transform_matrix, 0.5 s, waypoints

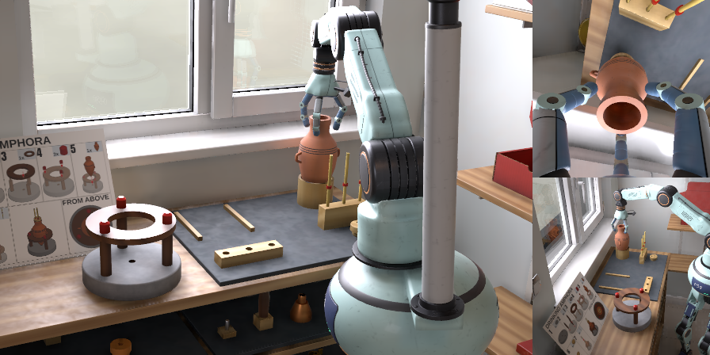R 115 -655 238, 0 -1 -100, 94 33 0, 76, tips 0 -46 147, 40 23 147, -39 23 147. Base. Camera 166 1370 830, 4 -94 -35, -100 -6 4
matrix: -0.329 0.944 -0.002 0.115 0.944 0.329 -0.008 -0.655 -0.007 -0.004 -1.000 0.238; gripper: 0.076; thumb: 0.000 -0.046 0.147; index: 0.040 0.023 0.147; middle: -0.039 0.023 0.147
base: 0.000 0.000 0.000

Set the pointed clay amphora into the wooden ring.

matrix: -0.329 0.944 -0.002 0.115 0.944 0.329 -0.008 -0.654 -0.007 -0.004 -1.000 0.238; gripper: 0.048; thumb: 0.000 -0.031 0.147; index: 0.029 0.017 0.147; middle: -0.028 0.016 0.147
